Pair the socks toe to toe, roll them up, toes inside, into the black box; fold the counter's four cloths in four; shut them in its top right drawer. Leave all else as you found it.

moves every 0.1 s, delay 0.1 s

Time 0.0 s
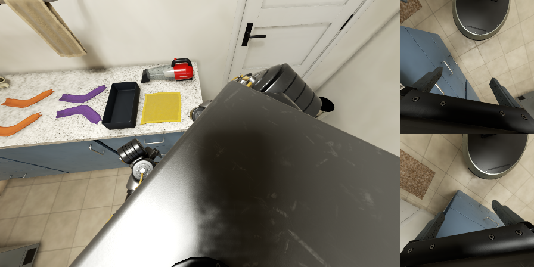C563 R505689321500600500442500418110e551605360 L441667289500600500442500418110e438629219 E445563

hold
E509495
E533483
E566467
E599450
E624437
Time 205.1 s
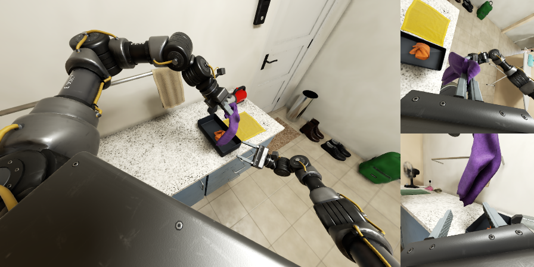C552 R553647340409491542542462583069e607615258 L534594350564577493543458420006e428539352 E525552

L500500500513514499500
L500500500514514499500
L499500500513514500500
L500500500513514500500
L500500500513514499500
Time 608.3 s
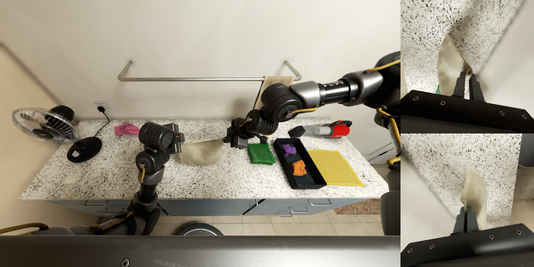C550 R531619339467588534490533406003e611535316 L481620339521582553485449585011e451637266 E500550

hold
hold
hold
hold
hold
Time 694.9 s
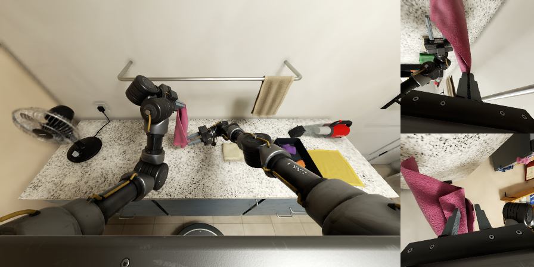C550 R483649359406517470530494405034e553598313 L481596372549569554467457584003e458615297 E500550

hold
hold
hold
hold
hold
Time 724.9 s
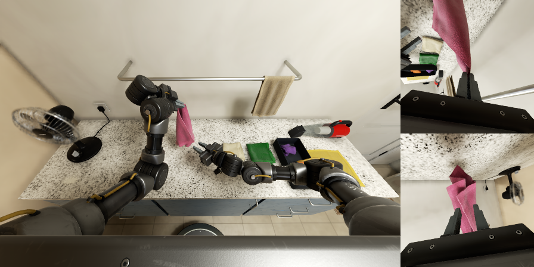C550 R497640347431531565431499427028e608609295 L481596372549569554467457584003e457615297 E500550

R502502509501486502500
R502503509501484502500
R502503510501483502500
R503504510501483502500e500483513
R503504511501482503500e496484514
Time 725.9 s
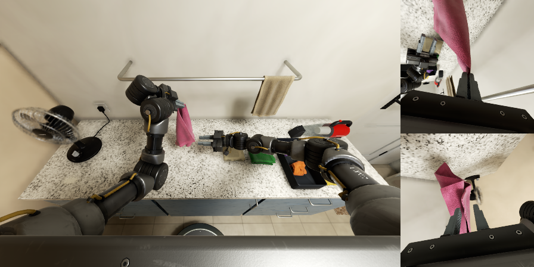C550 R500644358403521512488500401028e605594308 L481596372549569554467457584003e457615297 E500550

R487503503
R483504500500499500500
R484502501
R485503501
R486503501
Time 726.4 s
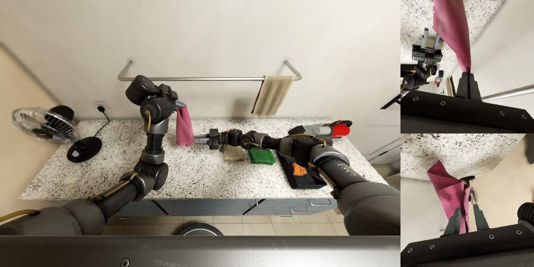C550 R493645360402520508492500400028e598595310 L481596372549569554467457584003e458615298 E500550

R487503501
R489502501
R492501500
hold
hold
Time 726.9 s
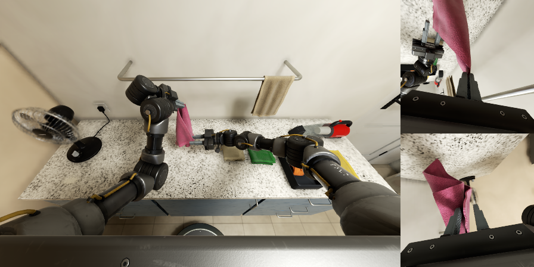C550 R488647360402521508492500400028e593597311 L481596372549569554467457584003e458615297 E500550

hold
hold
hold
hold
hold
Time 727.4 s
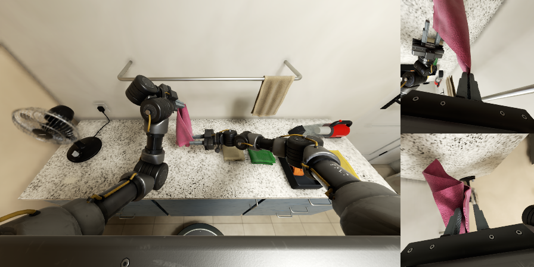C550 R488647360402521508491500400028e593597311 L481596372549569554467457584003e457615297 E500550

hold
hold
hold
hold
hold
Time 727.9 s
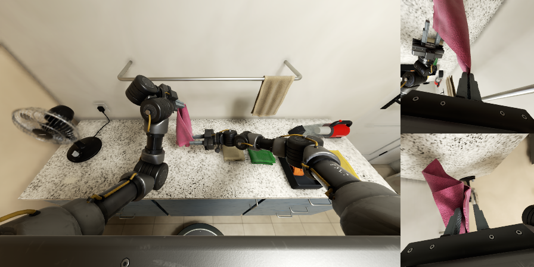C550 R488647360402521508491500400028e593597311 L481596372549569554467457584003e458615297 E500550

hold
hold
hold
R500500500500500500492
hold
hold
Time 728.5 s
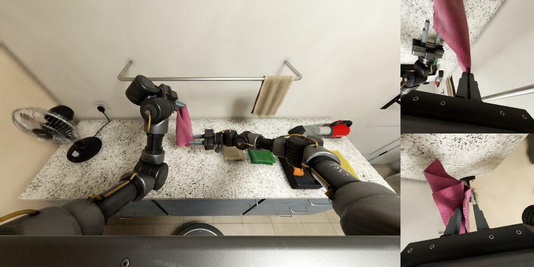C550 R488647360402521508491500400026e593597311 L481596372549569554467457584003e457615297 E500550

R500499500500500500492
hold
R500500500500500500495
hold
R500500499500500500497
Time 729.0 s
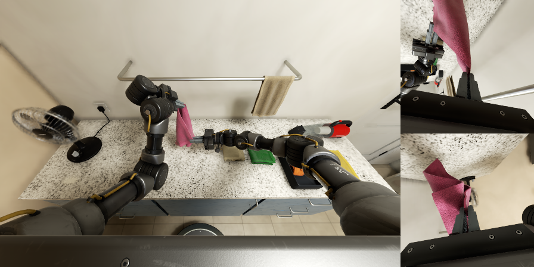C550 R488647360402521508491500400005e593597311 L481596372549569554467457584003e458615297 E500550

hold
hold
hold
hold
R500500501
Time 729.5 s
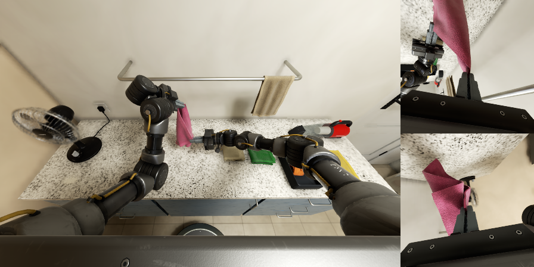C550 R488647360402521508491500400003e593597311 L481596372549569554467457584003e458615297 E500550

R499500501
hold
hold
hold
hold
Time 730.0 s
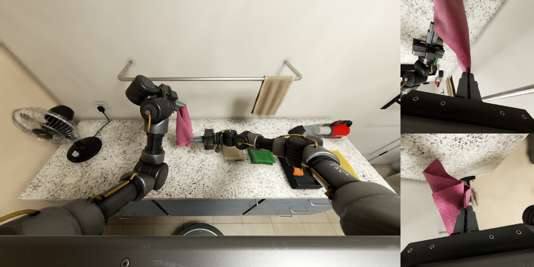C550 R488647360403521508491500400003e593597311 L481596372549569554467457584003e458615297 E500550

hold
hold
R502499501500500498500 L499500501498496498500
R504499503501501496500 L498501502497493496500
R506499504501501496500 L498501502497492496500
R506499503501501496500 L499501502497491496500
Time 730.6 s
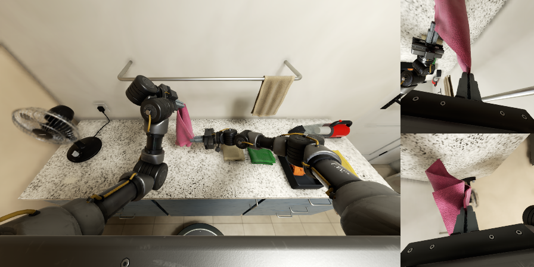C550 R488646361403523509491501400003e593596312 L481596372548569555462460583003e457615297 E500550

R506498503501501495500 L498501503497491495500
R506498503501500495500 L498501503497491494500
R506498503500500495500 L498502502497491494500
R506497504501501495500 L498502502497490495500
R506498503501501495500 L497502502497490494500
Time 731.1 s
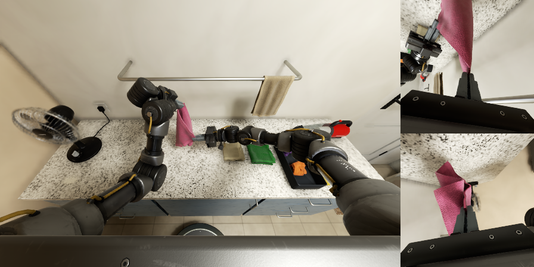C550 R492646362405531510490503401003e596591313 L480597374545567559445469578003e456616297 E500550

R507498503501501495500e504485506 L497501502497490494500
R507497503501501494500e504485506 L497502502497490493500
R507497504501501494500 L497502502497490493500
R508497503501501494500 L497503502497489493500
R509496503501501494500 L497503501497489493500
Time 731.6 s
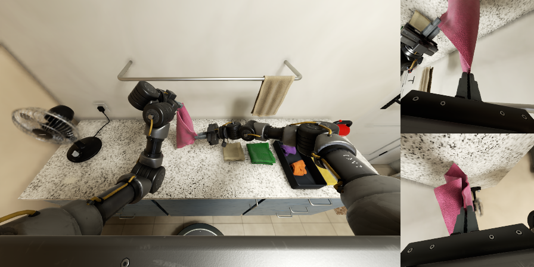C550 R495644364409540513489506401003e599584316 L479598375542566563429481567003e454617296 E500550

R508496502501500494500 L497503501497489492500
R508496503501500494500 L497503500496488491500
R509496502502501493500 L496503500496488491500
R509496502502501493500 L495504500496488491500
R509495501501501493500 L496504499496488491500
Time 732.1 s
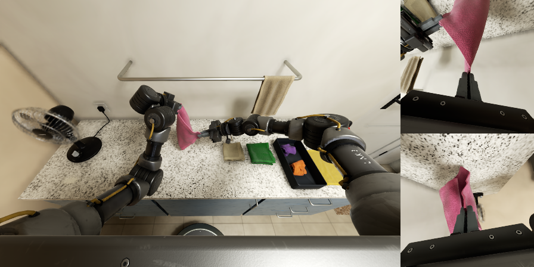C550 R500642366415550515488510401003e601578317 L477600375537564567414496551003e452619294 E500550

R510494502501501493500 L496505499496487490500
R510495501501501493500 L496506498496487490500e489503499
R510494500501501493500 L497506498495487490500e487503499
R509494499501501493500 L496505497495487489500e488503499
R509493499502501492500 L496506496495487489500
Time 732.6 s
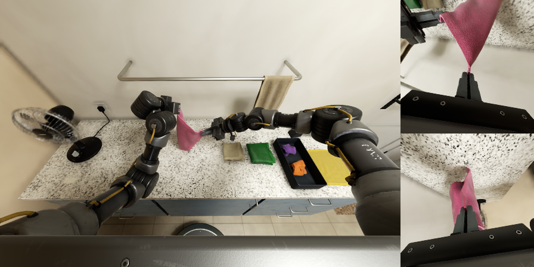C550 R505640367422560518488513402003e604570318 L475602375533563571406516529003e447621293 E500550

R509493498502501492500 L496506495495487489500
R510493498501501493500 L496506494495486489500
R510492497501501493500 L497507493495486488500e485504495
R509492496502501492500 L497508493495486489500e488505493
R509492496502501492500 L497508492494486489500e484504495
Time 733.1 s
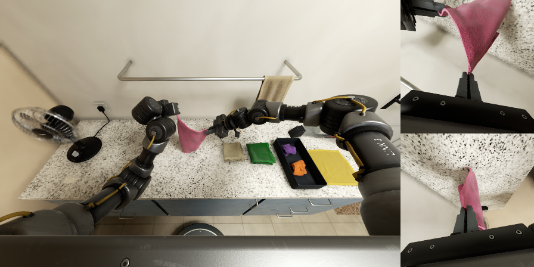C550 R510636366431569521488517402003e606562319 L473606372528563573407537503003e440623292 E500550

R508492495501501493500 L497507491494487488500e480501499
R508493494501501493500 L498506491495487488500e477498502
R507492494501501492500 L499507491495486489500e476496502
R507492493501501492500 L499508490494486489500e475494502
R507493493501501493500 L499507489494487489500
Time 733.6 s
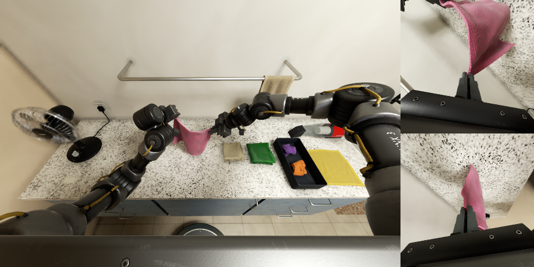C550 R515632363441577524489522403003e607553320 L472610368522565573419554476003e428623291 E500550

R506493492502501493500 L499506488494487489500
R506493492502501493500 L500506488494487489500
R505493492501501493500e495483502 L500506489495488490500e489496502
R505493492501501494500e495483502 L500506489495488490500e483491505
R505494491501501494500 L500506488495488491500e481488507
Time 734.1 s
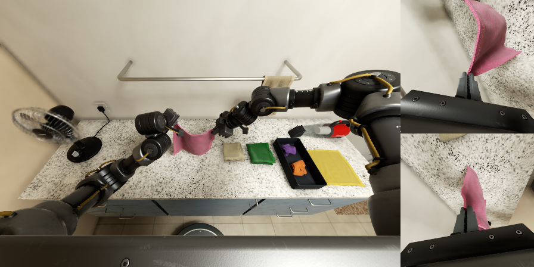C550 R518628359452583527490526404003e605546320 L472614362518568571439564453003e417619293 E500550

R505494491501501494500 L500506488495488491500
R505494491501501494500 L500506489495488491500
R504494491501500494500 L501504489495488491500
R504495491501500494500 L501504489495489492500
R504495492501501494500 L501505489495490493500
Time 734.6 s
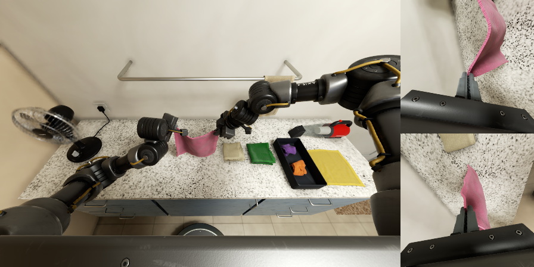C550 R521625354462587530491529405003e603539321 L472617356514572568463568437003e409614295 E500550

R503496492501501495500 L501504489496490493500
R503496492501501495500 L501504489496489493500
R503496491501501495500 L501504490496489493500
R503495492501501495500 L501503490496490493500
R503495492501500495500 L502503490496490494500
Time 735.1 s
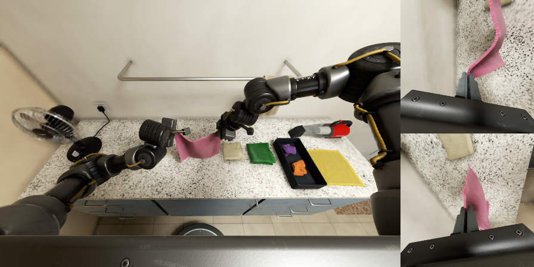C550 R523623350471590532492531405003e599533322 L472619351510575565485566426003e406610297 E500550

R503496492501500495500 L502504490496490494500
R503497492501501495500 L501504490496491494500
R502497492501501496500 L501503491497491495500
R501498495500500497500 L501501494498494497500
L500500498e499496503
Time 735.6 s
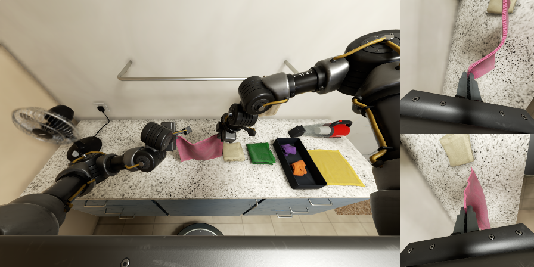C550 R524621346479592534494533406003e594529322 L473621345507578562506562421003e405608299 E500550

hold
hold
hold
hold
hold
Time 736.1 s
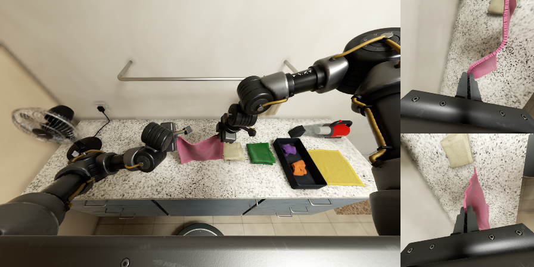C550 R524621345480592533495533406003e593528322 L473621345507579561508561421003e405607299 E500550

hold
hold
hold
hold
hold
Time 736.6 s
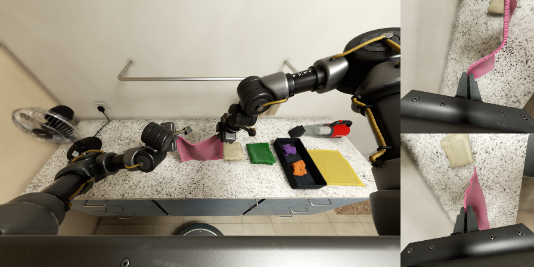C550 R524621345480592533495533406003e593528322 L473621345507579561508561421003e405607299 E500550

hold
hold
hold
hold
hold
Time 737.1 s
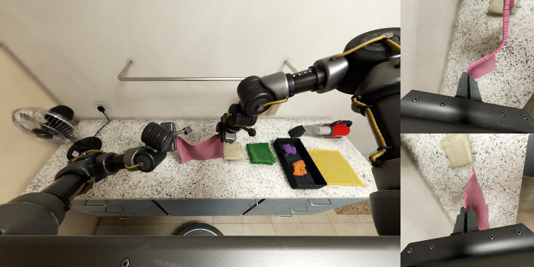C550 R524621345480592533495533406003e593528322 L473621345507579561508561421003e405607299 E500550

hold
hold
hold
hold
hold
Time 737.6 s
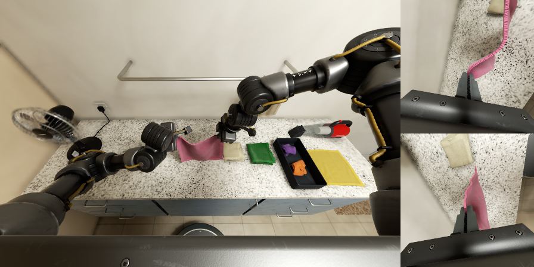C550 R524621345480592533495533406003e593528322 L473621345507579561508561421003e405607299 E500550

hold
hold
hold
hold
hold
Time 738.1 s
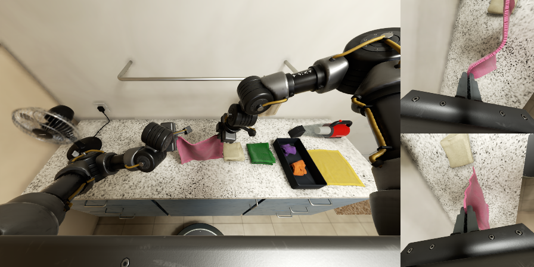C550 R524621345480592533495533406003e593528322 L473621345507579561508561421003e405607299 E500550

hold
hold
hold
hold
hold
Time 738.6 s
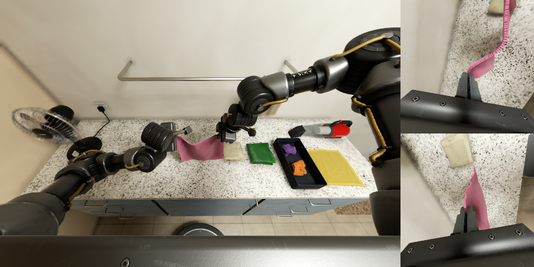C550 R524621345480592533495533406003e593528322 L473621345507579561508561421003e405607299 E500550

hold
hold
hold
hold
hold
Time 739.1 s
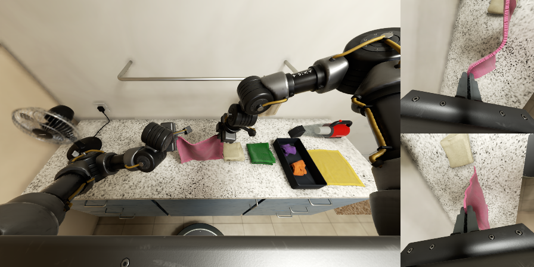C550 R524621345480592533495533406003e593528322 L473621345507579561508561421003e405607299 E500550

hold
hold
Le501505496
L501500500e505516488
Le510526480
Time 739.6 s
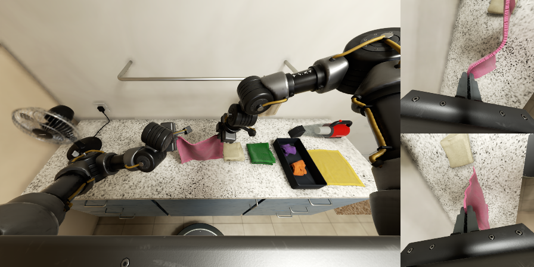C550 R524621345480592533495533406003e593528322 L473621345507579561507561421003e405608299 E500550

Le513529476
R500499499501500500500 Le515528475
Le518526476
R500500500 Le521525476
Le524523477
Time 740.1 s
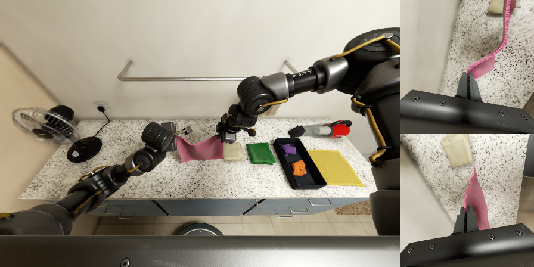C550 R524621345480592534495534406003e593528322 L473621345507579561507561421003e413622287 E500550

L500499500e526521478
Le529519478
Le531517478
Le533514480
R499503500 L498503500e523510483
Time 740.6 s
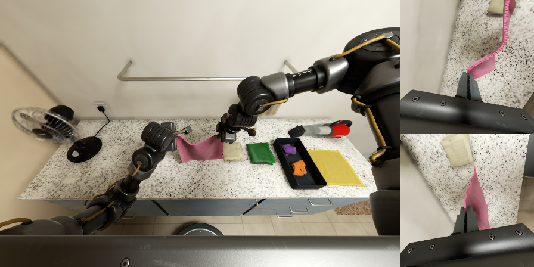C550 R524621345480592534495534406003e593528322 L473621345507579561508561421003e428633275 E500550

R497509501 L493508500e506507486
R496514501500500499500 L490511500
R495516501500500498500 L488512500
R495515501500500498500 L488513500
R495516501500500498500 L488513500
